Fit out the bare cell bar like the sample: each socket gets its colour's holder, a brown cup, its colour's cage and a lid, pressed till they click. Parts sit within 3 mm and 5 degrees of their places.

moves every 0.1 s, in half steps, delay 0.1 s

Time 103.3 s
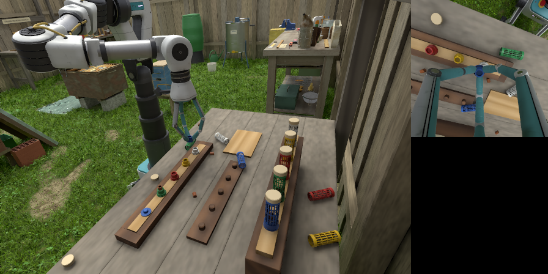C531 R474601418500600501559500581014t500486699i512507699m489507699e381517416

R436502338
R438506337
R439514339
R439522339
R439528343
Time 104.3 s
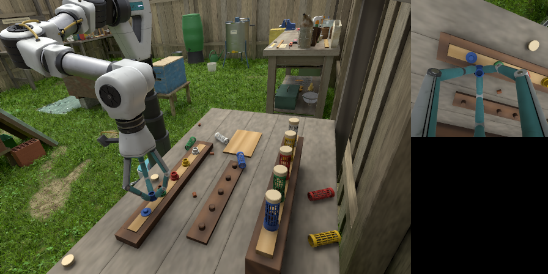C531 R452609361500600501559499581014t500486699i512507699m489507699e380516416

hold
hold
hold
hold
R491504504
R485510505
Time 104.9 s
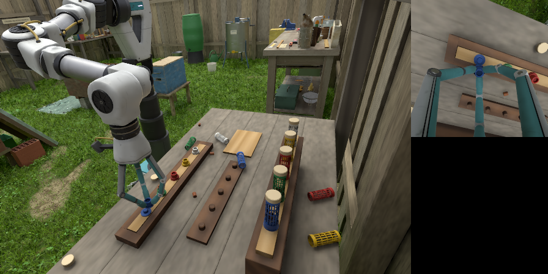C531 R451609359500600500559500581014t500486699i511507699m488507699e380516416

R478520506
R477524506
R483524506
R489522505e504504500
R496522506
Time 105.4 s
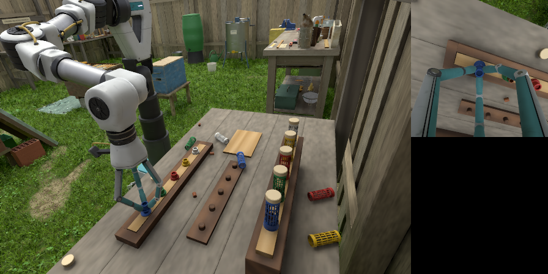C531 R448613359500600500559500581014t500486699i511507699m488507699e378517416

R500522504
R500528504
R499534503
R499536503
R499538503
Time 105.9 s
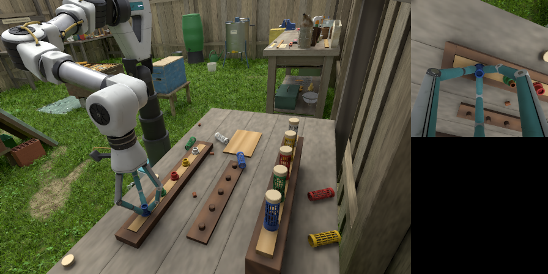C531 R448616359501600499559500581014t500486698i511507698m488507699e379518416

hold
hold
hold
R500514504t500507499i491494498m509495498
R500500504t500502499i497498499m503498499
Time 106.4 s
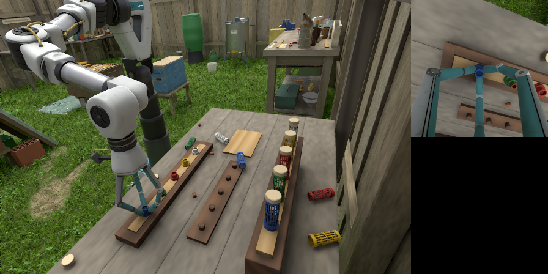C531 R448617359501600499559500581015t500486698i512507698m489507698e380518416

R500498504t500499500i501500500m499500500
Rt500499500i501501500m499501500
Rt500498500i502501500m498501500
R498496505t500497500i502501500m498501500
R498488505m498501500
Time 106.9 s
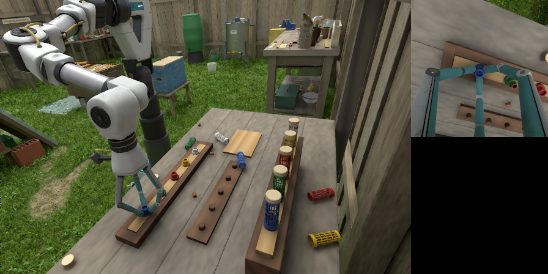C531 R448617359500600500559500581019t500484698i514509698m487508698e379518416

R498476505t500498500i502501500m498501500
R499452503m498501500
R499432503t500499501i502501501m498501501
R500428504t500499501m498501501
R500438504t500499501i502500501m498501501
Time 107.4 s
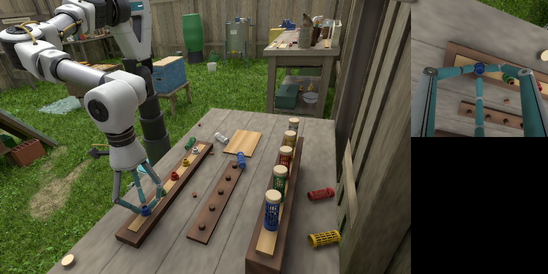C531 R448611359500600500559500581025t500481699i516510698m484509699e377515416

R498460505t500499500
Rt500499500
hold
hold
hold
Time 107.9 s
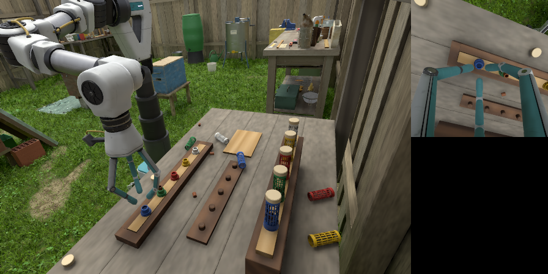C531 R448605359500600500559500581028t500479699i518510699m483510699e376513416

R499496503 B500499501
B502493508
B507481521
Ri500501500 B512467535
B516456546
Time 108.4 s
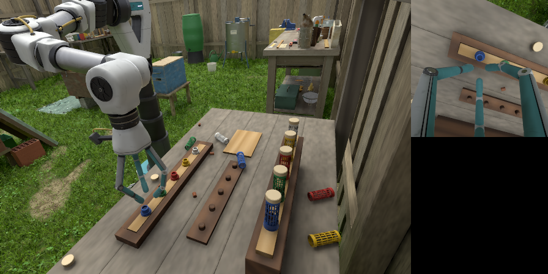C531 R458603356500600499554500584028t500479699i518510699m483510699e383514407

B519449553
B520448556
B519452553
B516460546
B512470535
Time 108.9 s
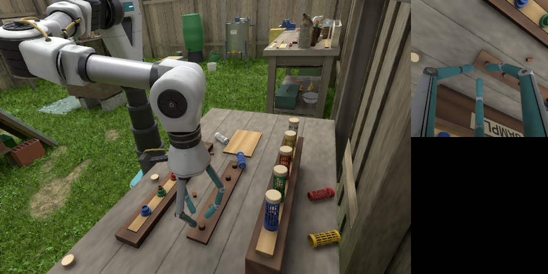C531 R492606339500600501537499593028t500479699i518511699m483510699e408514378

B507483520
hold
hold
hold
hold
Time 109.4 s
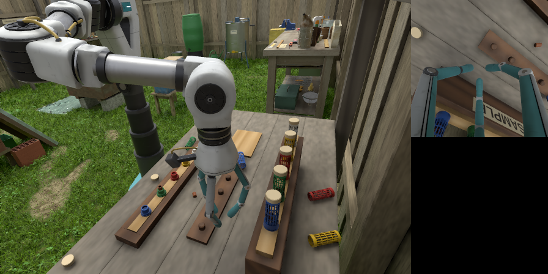C531 R499604340500600500534500594028t500479699i518511699m483510699e413513373

hold
hold
hold
hold
hold
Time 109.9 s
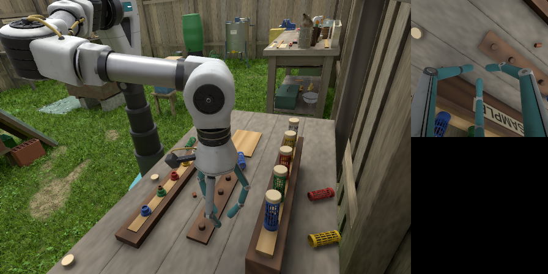C531 R499605339500600500534500594028t500479699i518511699m483510699e414513373

hold
R498488505
R502478508t500502500i499499500m502499500
R513458523500494500500i497498499m503498499
R527442545500488500500t500507498i492495497m509495497
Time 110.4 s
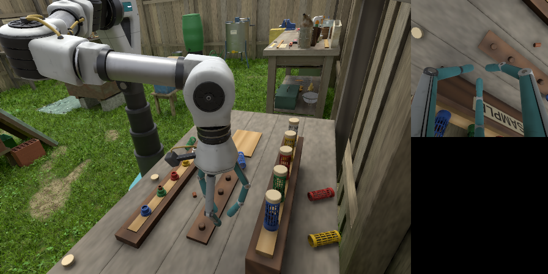C531 R499602340500600500534500594025t500481699i516510699m484509699e414513373

R547432573500480500500t500501500i501500500m501500500
R565426598500472500500t500503500i497498500m503498500
R575424615500468500500t500498501i503501502m496502502
R580424622500466500500
R582424625500466500500i502501501e567494517
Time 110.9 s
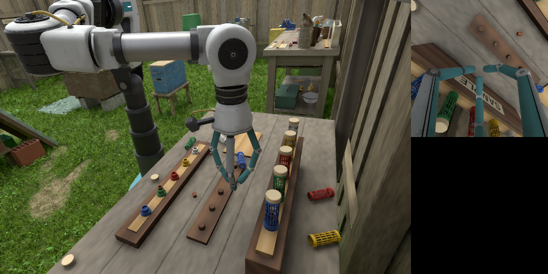C531 R511589357500600500517500599021t500483699i515508699m486508699e420512374

R582426625500466500500e575488520
R583426627500464500500
R583432627500464500500
R586444630500464500500
R587458632500462500500
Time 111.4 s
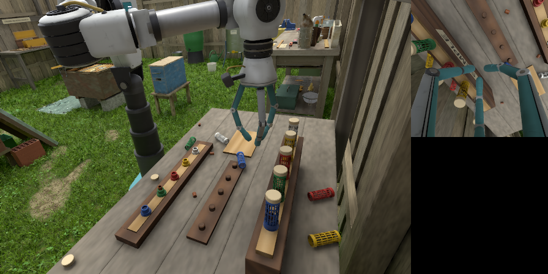C531 R528576381500600500493500600022t500482699i515508699m485508699e436510379

R589474635500462500500
R592486638500462500500
R590494639500462500500
R590500639500462500500e600502575
R584518629499464498500e592506575
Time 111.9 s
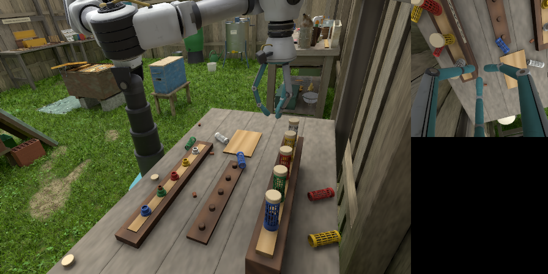C531 R546574407500600500468500595022t500482699i515508699m485508699e456511391

R579540618499466498500e584516578
R567576601499472498500e569532574
R558606588500476500500e558546574
R550626580500478500500e550554574
R548634575499478498500e547558578
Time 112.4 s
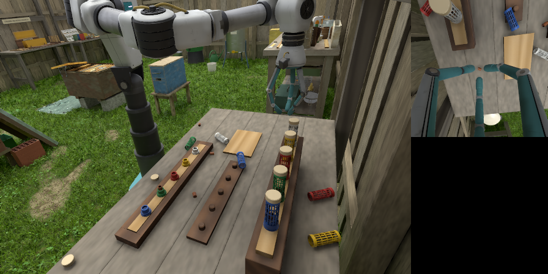C531 R560588426499600500450500587022t500482699i515508699m485508699e470516406

R544634572499480498500
R542628567499482498500
R533604553499486498500
R523574540499490498500
R513540523
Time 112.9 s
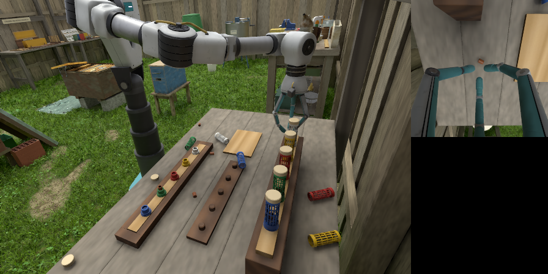C531 R568611438499600500441500580022t500482699i515508699m485508699e478526421

R504520514499496498500
R501506506
hold
hold
hold
hold
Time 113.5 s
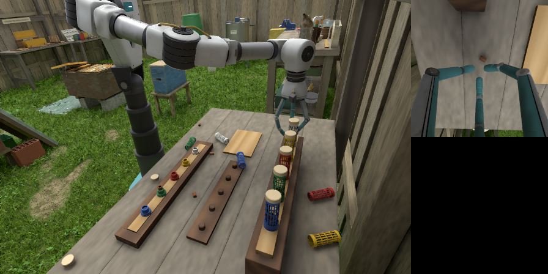C531 R569614439500600500439500579022t500482699i515508699m485508699e479527423

hold
R496496500
hold
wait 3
R497504497
R493512490
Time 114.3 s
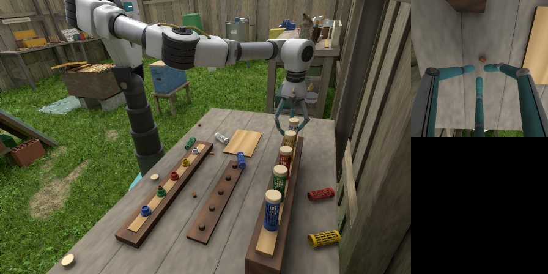C531 R569614439500600500439500579022t500482699i515508699m485508699e479527422

R488528479
R485540472
R486544475
R490540483
R494530492
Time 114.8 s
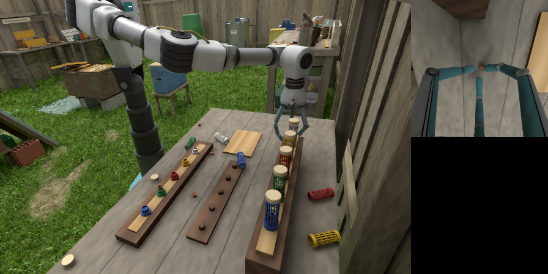C531 R567621434500600500439500579022t500482699i515508699m485508699e477530422

R497518497t500502500i498499500m502499500
R498510501t500504500i496498500m504498500
Rt500504500i496498500m504498500
R497500503t500504500i496498500m504498500
Rt500504500i496498500m504498500
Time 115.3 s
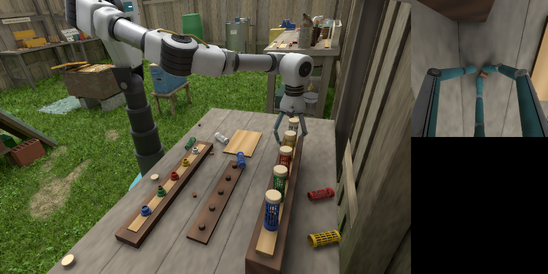C531 R567624433500600500439500579014t500487699i512506699m488507699e477532422

Rt500501500i498499500m502499500
Rt500502499i495498498m505497498
hold
Rm505498498
hold
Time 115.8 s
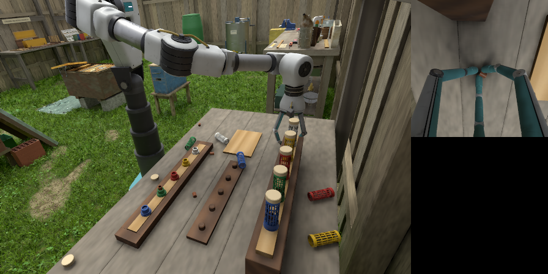C531 R567624434500600500439500579009t500490698i510504699m489505699e477532422

hold
hold
hold
hold
hold
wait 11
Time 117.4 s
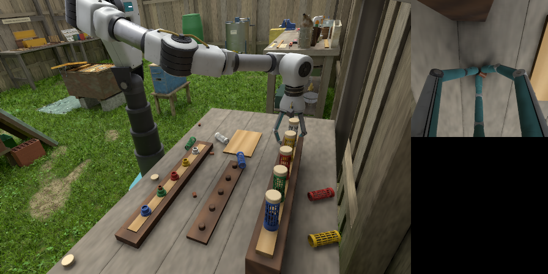C531 R567624433500600500439500579009t500490698i510504699m489504699e477532422

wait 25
R496492502
R495484503502502499500
R481468511502508499500
R463452519500518500500e476486452
R434436535500532500500e458484427
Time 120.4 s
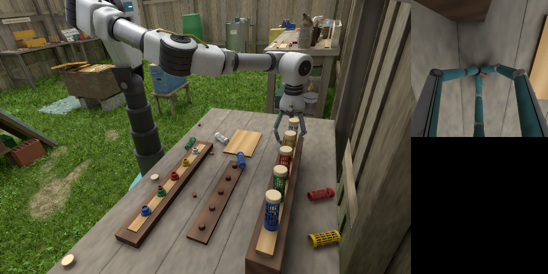C531 R566622434500600500441500581009t500490698i510504699m489504699e475531418

R409426546500546500500
R394422556500554500500
R391424555501554502500
R409438546501546502500
R434454535501534502500
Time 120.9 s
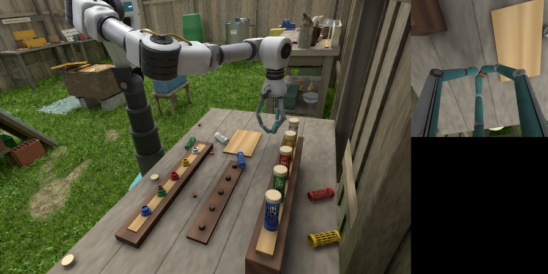C531 R549608443501600500468501595009t500490698i510504699m489504699e464529403

R462472522
R482484513
hold
hold
hold
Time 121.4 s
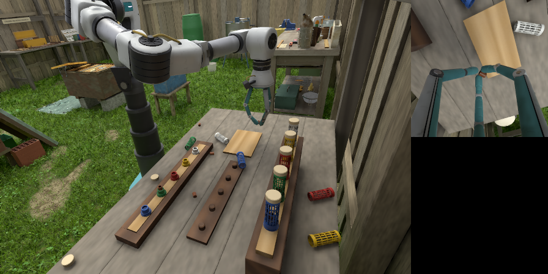C531 R542604446500600500479500598009t500490698i510504699m489504699e462529401

hold
hold
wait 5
B497496497
B490489488
B480478477
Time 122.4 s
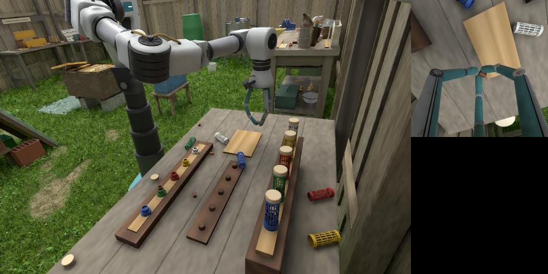C531 R540604444500600500480500598009t500490698i510504699m489504699e458529399

B470468466
B463461458
B458457453
B457456451
B458459452
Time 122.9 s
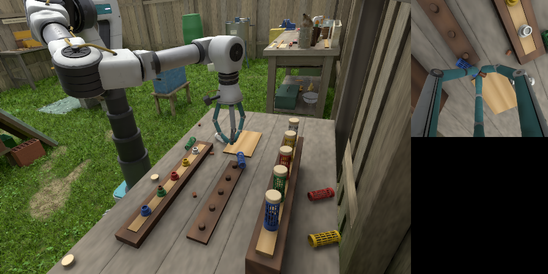C531 R502604409500600500495500600009t500490698i510504699m489504699e415529378

B462464457
B469470465
B478479475
B489489486
hold
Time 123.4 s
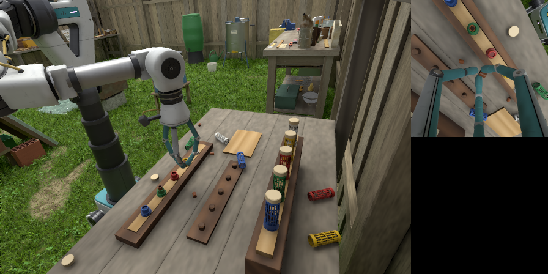C531 R471604388501600501506499600009t500490698i510504699m489504699e383529368

hold
hold
hold
hold
hold
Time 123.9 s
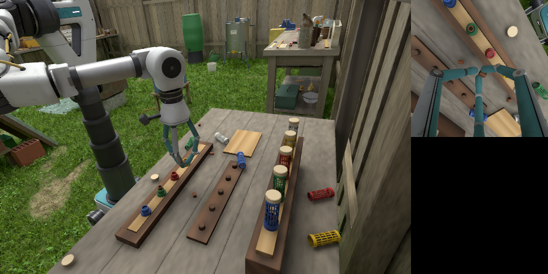C531 R473604389500600500506500600009t500490698i510504699m489504699e383529368

hold
hold
hold
hold
hold
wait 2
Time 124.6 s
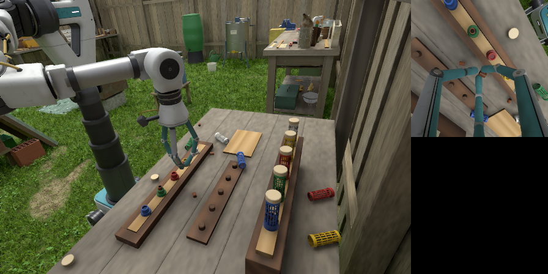C531 R472604388500600500506500600009t500490698i510504699m489504699e383529368

hold
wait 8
R495498504497494495500
R492500506491486486500
R484502509481472473500
R475504514472458462500
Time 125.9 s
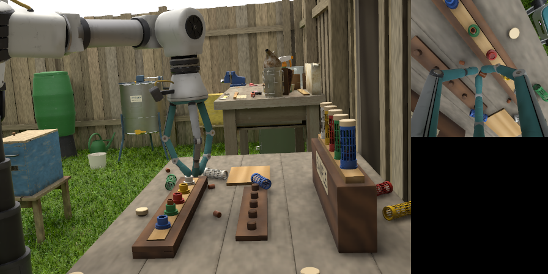C509 R490558498504600499472502596009t500490698i510504699m489504699e409483448

R466506506477448444500
R463508508471442439500
R461510511464442438500
R463510512460442436500
R463510514454444437500
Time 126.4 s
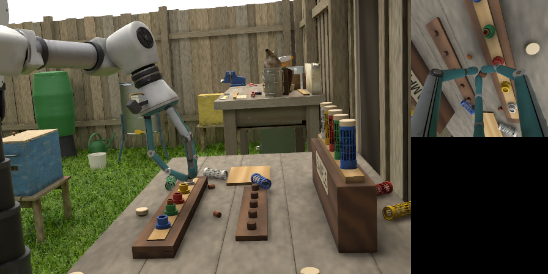C509 R487559497542590490447533578009t500491698i510504699m489504699e393487438

R465510514448448438500
R465512514444452438500
R467512512440456439500
R467514512437460441500
R469514512437466445500
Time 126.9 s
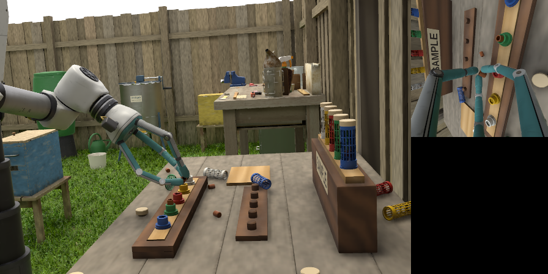C509 R483560498577561482449576540009t500491698i510504699m489504699e381497437

R475512511446474454500e484534514
R481506510460482467500
R489502507477490479500
hold
R496498504495498495500
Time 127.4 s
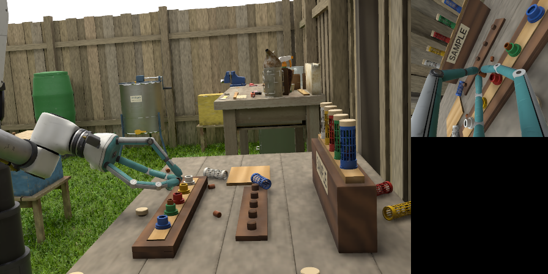C509 R480561499592534481467594508009t500491698i510504699m489504699e379502439

hold
hold
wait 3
R500498502
R502498502
hold
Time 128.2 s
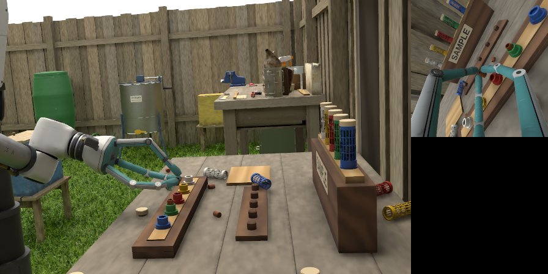C509 R480561500593532481468595507009t500491698i510504699m489504699e379502439

hold
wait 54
R498506502498500500500
R498514502496500500500
R498522502
R498526502
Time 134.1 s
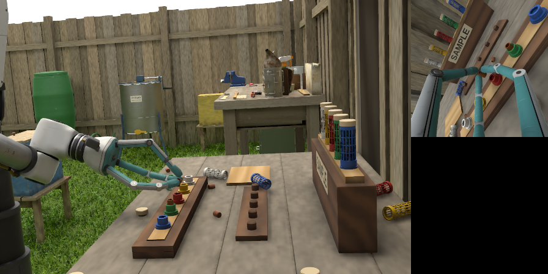C509 R480562500593532480468595506009t500491698i510504699m489504699e380503440

R498524502
R496518502
R496510502
R494504503
R492500503
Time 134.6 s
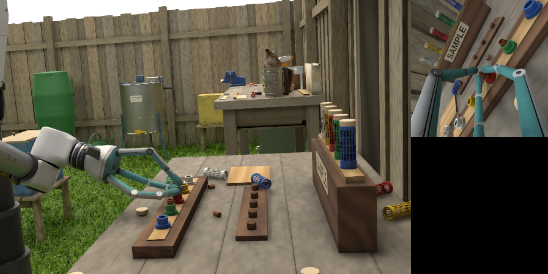C509 R480566499593532480468595505009t500491698i510504699m489504699e380504441

R492500503
hold
hold
Rt500497500i499501499m502501499
Rt500493501i504504500m497504500
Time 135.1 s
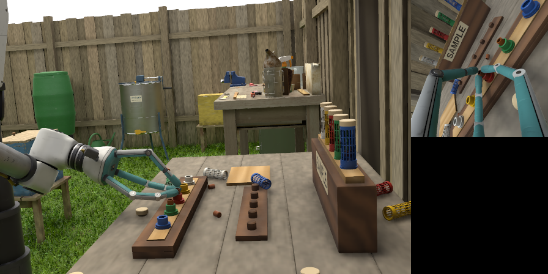C509 R479566500593532480468595505009t500490698i510504699m489504699e379505441

Rt500490501i507506500m493506500
Ri506505501m493506501
Rm495504501
R498496502500500502500m499501500
R498486502505502507500
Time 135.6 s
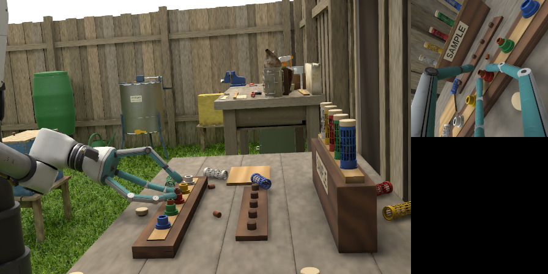C509 R479567500593532480468595505028t500480699i517510699m482511700e379505441

R500474502514506514500
R504462502528510529500
R508456501539516544500t500502500i498499500m502499500e510446469
R510460503549524559500t500504500i496497500m503498500e523438471
R513466507554530566500t500504500m503498500e538434479
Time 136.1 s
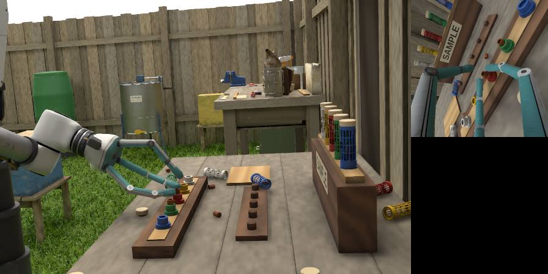C509 R480563499585550481454586521025t500481699i516510699m483510699e380498437

R515474508555534570500t500504500i496497500m503498500
R515480510553538572500t500504500i496498500m503498500
R515484510549542575500t500504500i496498500m503498500
R515484508543546577500t500504500i496498500m503498500
R515484508537550578500t500504500i496498500m503498500
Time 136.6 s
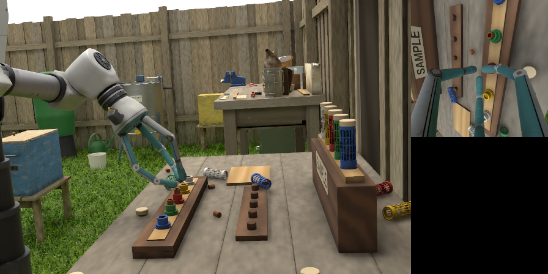C509 R482561500549587488434545560012t500488699i510505699m488507699e392487438

R515486510533550577500t500504500i496498500m503498500
R511488511526542565500t500504500i496498500m504498500
R507490511518534552500t500504500i496498500
R503492508510520533500t500504500m504498500
Rt500504500m504498500
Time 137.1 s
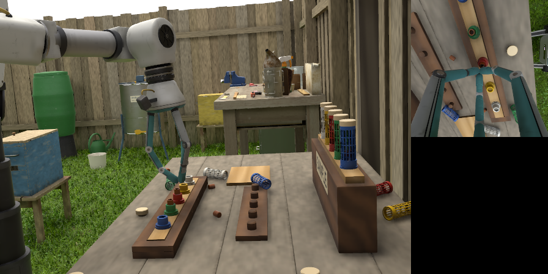C509 R482561501505600499444504583001t500494700i505503700m493504699e407482446

Ri497498499
R496498502500502502500t500503499i495497498m503498499
Rt500506498i492495497m506496498
R498498502
Rm506496497
R495502495
R491506489
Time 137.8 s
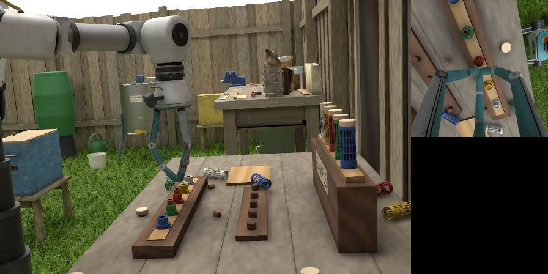C509 R482560501500600500447500585000t500495700i504503700m494503700e408482447

R490514487
R493522491
R496530496
R498532500
R498530502
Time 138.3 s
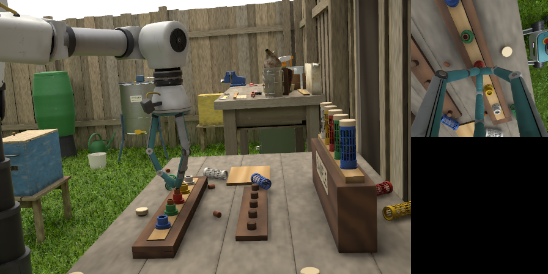C509 R480564499500600500447500585000t500495700i504503700m494503700e406483446

R498532502t500509496i488492495m511494495
R498534502t500509496m511493495
Rt500508497i489492496m509494496
Rt500509498i488492497m511494496
Ri488491496m511493495
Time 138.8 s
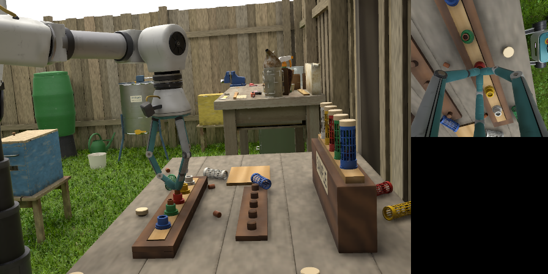C509 R481564499501600500447501585000t500496699i504504698m494504699e406484447

hold
Rt500509497
R494528503t500508497
R494514503t500503499i493494498m506495497
R494500503t500494500i503500500m498500499
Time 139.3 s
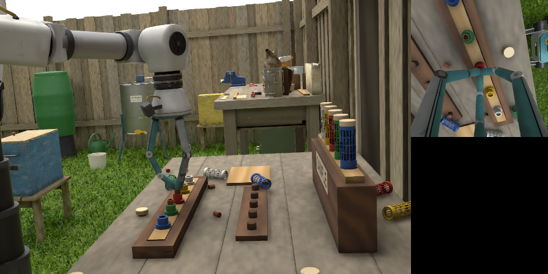C509 R481565499501600500447501585000t500496698i504504698m494504699e406484447

R496496502t500488501i510504501m492504500
hold
Rt500493501i511505503
R494494503i510504503
R496488502i503501501
